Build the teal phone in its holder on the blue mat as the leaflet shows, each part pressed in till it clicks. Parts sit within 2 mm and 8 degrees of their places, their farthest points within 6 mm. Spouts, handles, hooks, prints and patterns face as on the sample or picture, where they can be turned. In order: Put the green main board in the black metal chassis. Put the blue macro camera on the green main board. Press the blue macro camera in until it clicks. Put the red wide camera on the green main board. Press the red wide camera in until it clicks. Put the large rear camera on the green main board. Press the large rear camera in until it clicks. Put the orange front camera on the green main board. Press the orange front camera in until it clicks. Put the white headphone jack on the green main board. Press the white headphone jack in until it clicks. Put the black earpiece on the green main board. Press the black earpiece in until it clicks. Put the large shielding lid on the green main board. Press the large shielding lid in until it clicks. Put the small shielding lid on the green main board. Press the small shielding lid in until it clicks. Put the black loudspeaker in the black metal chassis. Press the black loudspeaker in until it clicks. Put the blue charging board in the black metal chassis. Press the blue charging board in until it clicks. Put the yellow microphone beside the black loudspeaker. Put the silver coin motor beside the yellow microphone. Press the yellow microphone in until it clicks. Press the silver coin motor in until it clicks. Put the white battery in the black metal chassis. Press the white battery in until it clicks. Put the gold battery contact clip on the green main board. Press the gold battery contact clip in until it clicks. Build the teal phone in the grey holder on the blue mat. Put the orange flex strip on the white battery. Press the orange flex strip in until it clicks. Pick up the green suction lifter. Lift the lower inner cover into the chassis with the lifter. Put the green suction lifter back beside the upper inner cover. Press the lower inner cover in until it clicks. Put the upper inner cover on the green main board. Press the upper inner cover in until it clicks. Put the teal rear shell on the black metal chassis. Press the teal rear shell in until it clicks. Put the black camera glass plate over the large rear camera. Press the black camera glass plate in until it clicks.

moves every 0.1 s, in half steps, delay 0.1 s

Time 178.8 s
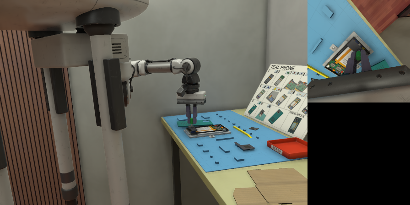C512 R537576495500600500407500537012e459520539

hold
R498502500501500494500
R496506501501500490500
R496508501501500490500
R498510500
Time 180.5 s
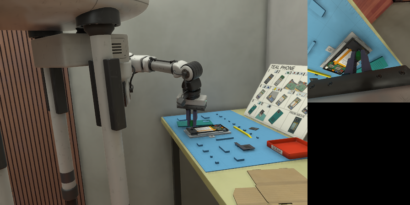C512 R537577494502597523407493537012e465513538

R499482506474500496500
R501492502
hold
hold
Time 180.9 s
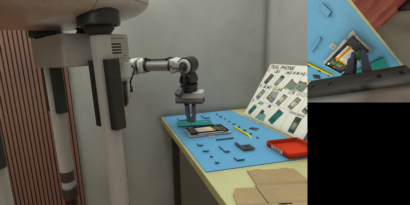C512 R537574494504600508407501538012e459517538

R509502482
R521504458500500502500
R537502427498500501500e589488500
R548500409496500501500e614482490
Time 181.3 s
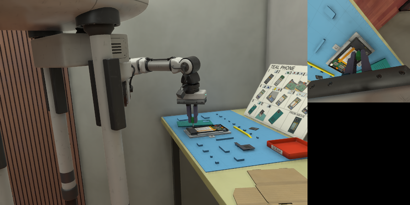C512 R540574489503600508407500537012e469516538

R553496398496500501500
R554494394495500503500
R554496394494500500500e625488463
R556498394494500500500
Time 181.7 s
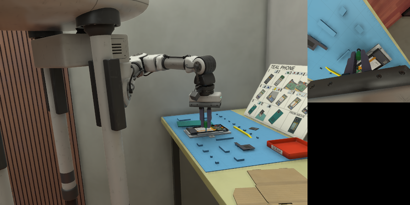C512 R550574468502600506407499537012e495513533

R555502396496500501500
R555506396496500501500
R555510396496500501500e605504436
R552512400494500500500e593504433
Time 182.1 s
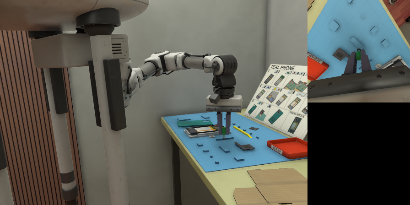C512 R562574447501600503407500537012e519513521

R541522418e575512440
R529528441e552518457
R516522471498500500500e526512478
R507508489
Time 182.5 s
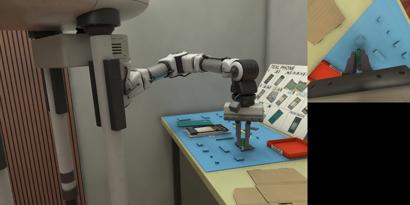C512 R569579432500600501407500537012e530515512

hold
hold
R500510502
R500518502
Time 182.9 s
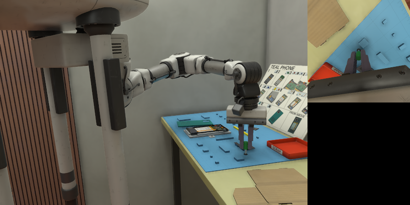C512 R570579431500600500407500537012e530515512

R500520500
R500512500
R498506500
hold
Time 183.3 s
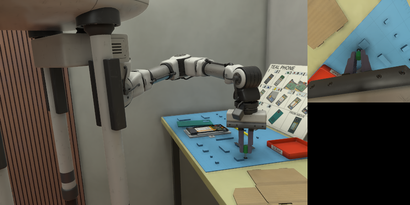C512 R570583431500600500407500537012e531517512

hold
hold
R500500500500500500518
hold
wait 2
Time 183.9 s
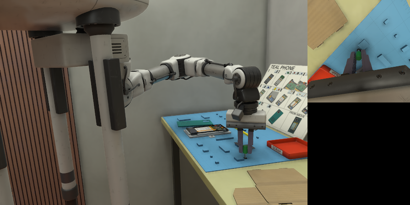C512 R570583431500600500407500537029e530517512

hold
hold
R500494500
R500482500
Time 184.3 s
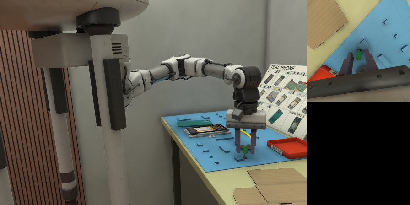C512 R570583431500600500407500537030e530517512

R502464500
R500448500e494472499
R500450500e495472497
R500472500e496484499
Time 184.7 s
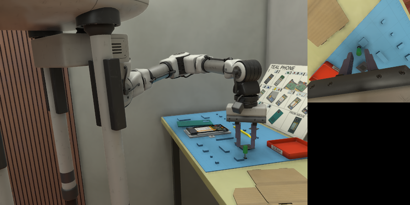C512 R570575431500600500407500537030e529513512

hold
R500500500
hold
R496500509500496500500
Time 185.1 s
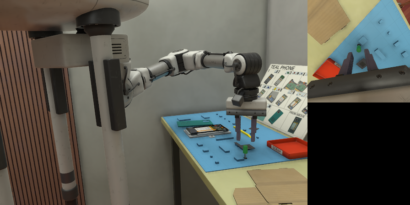C512 R570573431500600500407500537030e529512512

R486504530500492500500
R473506557500486500477
R459506582500480500500e425502561
R450506599500476500500e402498570
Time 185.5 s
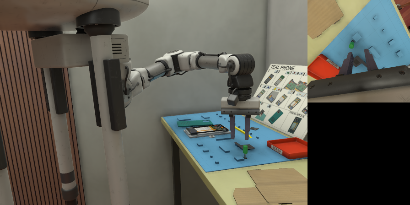C512 R566573439500600500405500531030e525513516

R447510604500474502500e392502568
R447512604500474502500e385508562
R447512604500474502500e382510553
R447512604502474500500e378506543
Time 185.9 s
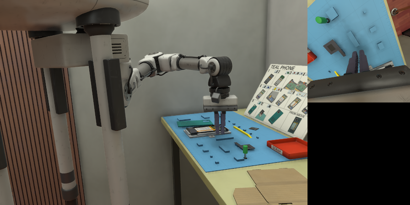C512 R555575460500600499401500513005e503514530

R447510604502474500500e376506533
R447510604502476500500e374508524
R449510605500476500500e374514516
R454508594500478500500e391512506
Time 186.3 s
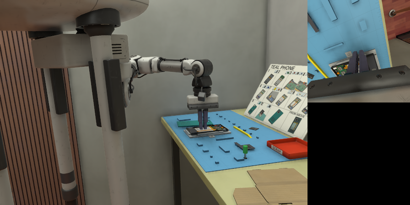C512 R543578484500600500400500493005e471516538

R463506571500482502500e419508500
R477504544501488502500
hold
R497502503
